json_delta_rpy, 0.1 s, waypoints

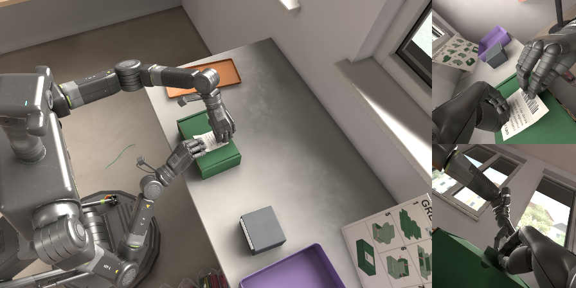R 526 -23 858, 86 28 -42, 40 13 91, 0, tips 15 42 123, 19 53 125, 5 52 123, -12 50 121, -28 50 109. L 605 -20 848, 1 -1 -100, -9 100 -1, 0, tips 16 -42 122, 20 -55 124, 4 -55 123, -12 -57 121, -28 -59 109. Base. Camera 350 -543 1817, 21 45 -87, 91 -41 1

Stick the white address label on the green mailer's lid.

{"right": {"position": {"x": 0.5, "y": 0.1, "z": 0.5}, "rotation": {"roll": -0.1, "pitch": 0.0, "yaw": -0.1}, "grip": 0.01, "thumb": {"thumb_x": 0.8, "thumb_y": 11.7, "thumb_z": -4.2}, "index": {"index_x": 0.8, "index_y": -11.1, "index_z": -4.6}, "middle": {"middle_x": -0.2, "middle_y": -2.6, "middle_z": -1.4}, "ring": {"ring_x": 0.0, "ring_y": 0.3, "ring_z": 0.0}, "little": {"little_x": -0.1, "little_y": 0.0, "little_z": 0.0}}, "left": {"position": {"x": -0.6, "y": 3.6, "z": -11.8}, "rotation": {"roll": 0.6, "pitch": 0.3, "yaw": 0.3}, "thumb": {"thumb_x": -0.4, "thumb_y": 1.2, "thumb_z": 0.5}, "index": {"index_x": 0.1, "index_y": 0.4, "index_z": 0.4}, "middle": {"middle_x": 0.0, "middle_y": -2.3, "middle_z": 1.3}, "ring": {"ring_x": 0.1, "ring_y": 2.8, "ring_z": -0.2}, "little": {"little_x": 0.3, "little_y": 3.2, "little_z": -0.1}}, "base": {"forward": -0.4, "left": 0.0, "turn_left": 0.0}}
